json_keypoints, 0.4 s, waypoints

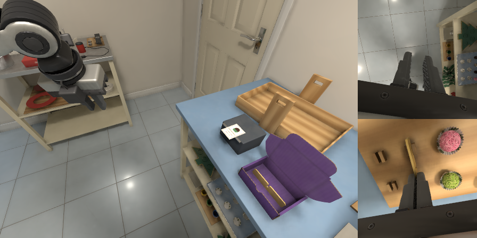R 341 -664 38, 0 0 -100, -50 86 0, 2. L 412 260 245, 31 6 -95, 19 -98 0, 20. Base. Camera 121 9 512, 70 8 -71, 11 -99 0
{"right": {"points": [340.8, -663.8, 158.0, 346.3, -672.9, 38.0, 335.4, -654.1, 38.1]}, "left": {"points": [375.7, 253.2, 359.1, 416.2, 240.7, 245.0, 408.6, 279.8, 245.0]}, "base": [0.0, 0.0, 0.000]}

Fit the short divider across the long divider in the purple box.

{"right": {"points": [340.8, -663.9, 168.0, 346.7, -673.7, 48.0, 335.0, -653.5, 48.1]}}
